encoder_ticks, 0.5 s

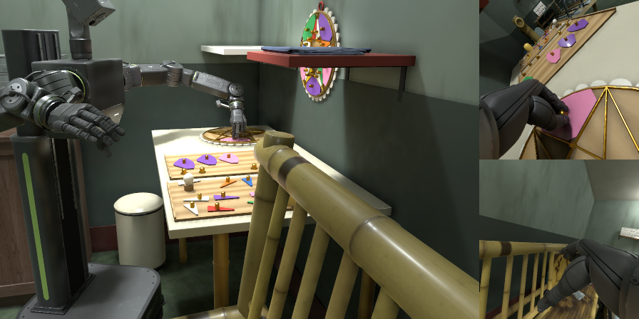R joints 114 125 -96 122 52 -37 61, 390 -576 258, 72 1 -69, 53 -65 54, 81, tips 13 -10 103, 18 89 104, 3 90 105, -11 90 102, -24 88 86. L joints 93 72 -112 70 137 -70 -92, 478 445 32, -1 0 -100, -26 97 0, 5, tips 13 -27 105, 20 -43 106, 6 -46 105, -8 -34 52, -18 -33 47. Torso joints 577. Base. Camera 694 -1237 437, -11 95 -29, 99 12 1
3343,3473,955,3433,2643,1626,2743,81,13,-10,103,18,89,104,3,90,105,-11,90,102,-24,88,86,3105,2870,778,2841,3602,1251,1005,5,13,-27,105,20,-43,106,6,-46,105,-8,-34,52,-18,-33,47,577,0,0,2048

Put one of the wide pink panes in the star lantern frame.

3343,3472,955,3433,2642,1625,2744,81,13,-10,103,18,89,104,3,90,105,-11,90,102,-24,88,86,3107,2870,777,2840,3601,1250,1006,11,13,-24,105,20,-47,107,6,-49,105,-8,-34,52,-17,-33,48,577,0,0,2048
